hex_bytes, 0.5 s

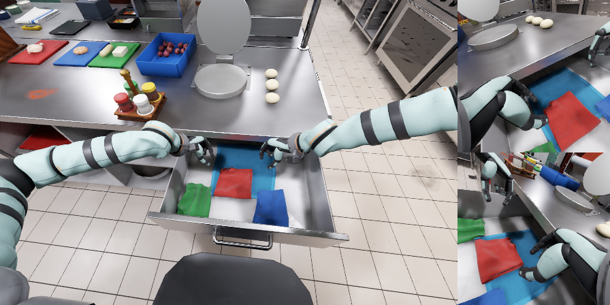R 114 488 305, -28 93 -21, -49 5 87, 19, tips 13 18 105, 13 61 105, 5 37 62. L -70 484 316, 45 86 -23, -17 -17 -97, 18, tips 13 -18 104, 13 -61 105, 6 -36 63. Base. Head 6 46. Camera 1326, -1 82 57, 100 2 0

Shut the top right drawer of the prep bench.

7DF7B06FA8466474D0C578008008008008008008008008008008606198717898D5C50800800800800800800800800800800800800800800
